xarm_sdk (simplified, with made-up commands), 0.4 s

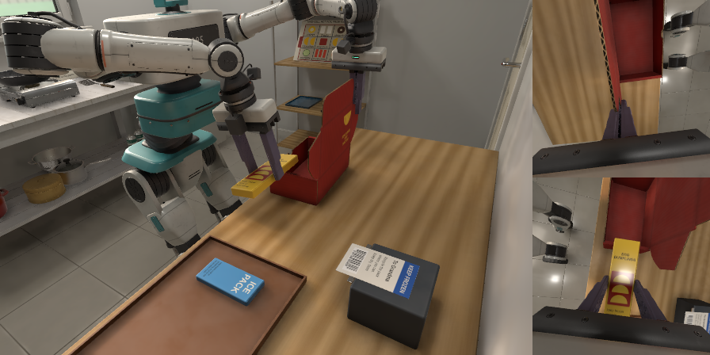R 502 -212 126, 15 20 -97, 99 -1 15, 57. L 579 149 173, -1 14 -99, -100 -4 1, 2. Base. Camera 867 -748 480, -49 72 -50, 84 54 -5
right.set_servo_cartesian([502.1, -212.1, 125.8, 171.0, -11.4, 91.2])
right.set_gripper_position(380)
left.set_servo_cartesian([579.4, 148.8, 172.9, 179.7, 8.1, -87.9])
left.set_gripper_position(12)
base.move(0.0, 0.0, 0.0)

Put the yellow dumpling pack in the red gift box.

right.set_servo_cartesian([505.0, -81.3, 130.5, 170.7, -12.1, 91.7])
right.set_gripper_position(322)
left.set_servo_cartesian([579.4, 148.9, 172.8, 179.7, 8.1, -88.0])
left.set_gripper_position(0)
